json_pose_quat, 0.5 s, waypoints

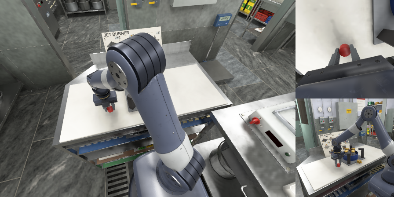R 442 253 56, 0 0 -100, 0 -100 0, 33. Base. Head -14 52. Camera 14 137 647, 60 -15 -79, -24 -97 0
{"arm": {"position": [0.442, 0.253, 0.056], "rotation": [0.002, -1.000, -0.001, 0.002], "gripper": 0.033}, "base": [0.000, 0.000, 0.000], "head": [-0.244, 0.909]}

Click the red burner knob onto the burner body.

{"arm": {"position": [0.433, 0.216, 0.162], "gripper": 0.000}}
